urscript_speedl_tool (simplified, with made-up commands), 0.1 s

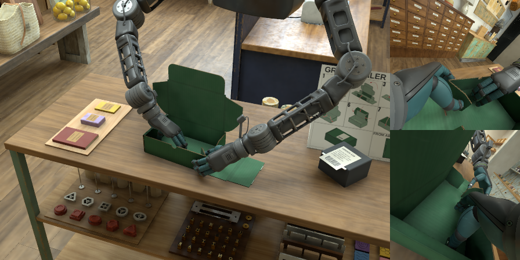R -77 921 1225, 3 100 0, 88 -3 -47, 94, tips 13 -10 123, 21 99 126, 5 99 124, -12 102 122. L 27 893 1128, -60 56 57, 62 -13 77, 40, tips 15 -18 125, 21 -73 125, 4 -73 126, -13 -73 122. Base. Camera 1776, 1 57 82, 100 -1 0

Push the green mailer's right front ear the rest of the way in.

right: speedl(in_tool([0.000, 0.000, 0.000, 0.00, 0.00, 0.00]), a=5)
right: rq_move(45)
right: set_thumb([0.001, -0.012, -0.001])
right: set_index([0.000, 0.000, 0.000])
right: set_middle([0.000, 0.000, 0.000])
right: set_ring([0.000, 0.000, 0.000])
left: speedl(in_tool([0.003, -0.011, 0.012, 0.00, 0.00, 0.00]), a=5)
left: rq_move(168)
left: set_thumb([0.003, -0.095, -0.020])
left: set_index([0.000, 0.055, -0.008])
left: set_middle([0.000, -0.016, -0.007])
left: set_ring([0.000, 0.023, 0.001])
set_base([0.000, 0.000, 0.00])
